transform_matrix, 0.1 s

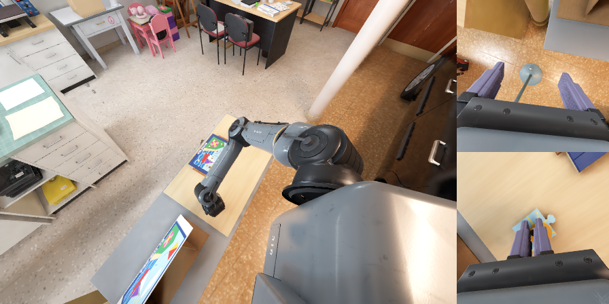R 324 -199 36, 28 -23 -93, -63 -77 0, 10. L 245 423 212, 23 12 -96, -25 -95 -18, 94. Base. Head -73 61. Camera 179 -62 902, 14 -46 -88, -96 -29 0
right matrix: 0.720 -0.634 0.283 0.324 -0.589 -0.774 -0.233 -0.199 0.366 0.001 -0.930 0.036; gripper: 0.010
left matrix: 0.939 -0.251 0.234 0.245 -0.285 -0.950 0.124 0.423 0.192 -0.183 -0.964 0.212; gripper: 0.094
base: 0.000 0.000 0.000
head: -1.275 1.072

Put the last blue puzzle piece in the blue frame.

right matrix: 0.721 -0.633 0.283 0.324 -0.589 -0.774 -0.232 -0.199 0.365 0.000 -0.931 0.039; gripper: 0.000
left matrix: 0.939 -0.251 0.234 0.245 -0.285 -0.951 0.124 0.422 0.192 -0.183 -0.964 0.212
